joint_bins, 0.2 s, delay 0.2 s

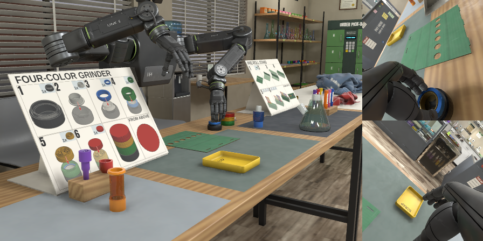R joints 67 82 -46 124 76 -81 39, 456 -340 248, 0 0 -100, 100 0 0, 81, tips 13 -10 103, 18 89 104, 3 89 105, -11 90 102, -24 88 86. L joints 104 37 -129 132 -141 35 -117, 377 33 44, 0 0 -100, -51 86 0, 33, tips 13 -17 104, 18 -62 105, 3 -64 105, -11 -61 102, -23 -63 92. Torso joints 648. Base. Camera 1130 -1302 319, -56 81 -18, 83 56 0

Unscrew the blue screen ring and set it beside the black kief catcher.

128 127 128 127 127 128 128 255 128 128 128 128 128 128 128 128 128 128 128 128 128 128 128 112 132 143 130 122 150 139 58 128 126 128 128 130 128 128 127 128 128 129 128 128 128 128 129 128 128 128
